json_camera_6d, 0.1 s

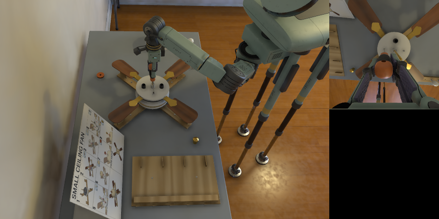R -53 -178 1382, -5 60 80, -13 -79 59, 31. Base. Camera 2042, 5 -61 -79
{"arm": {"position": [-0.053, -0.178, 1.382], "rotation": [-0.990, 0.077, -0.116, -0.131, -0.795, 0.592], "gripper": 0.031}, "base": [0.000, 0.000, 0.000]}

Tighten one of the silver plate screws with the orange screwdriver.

{"arm": {"position": [-0.052, -0.176, 1.383], "rotation": [-0.901, 0.312, -0.302, -0.431, -0.732, 0.527], "gripper": 0.025}, "base": [0.000, 0.000, 0.000]}
